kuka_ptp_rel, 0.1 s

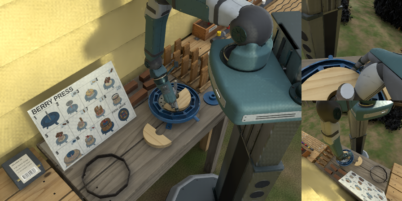R joints 54 87 88 40 -138, 200 -250 88, -38 -16 -91, -5 99 -15, 33, tips 14 13 124, 15 78 125, 6 45 63. Torso joints 986. Base. Camera 401 710 1153, -6 -68 -73, -100 9 -1

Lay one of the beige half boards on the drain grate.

PTP_REL {A1 0.03, A2 -0.03, A3 0.07, A4 -0.05, A5 -0.03}
GRIP(18.2)
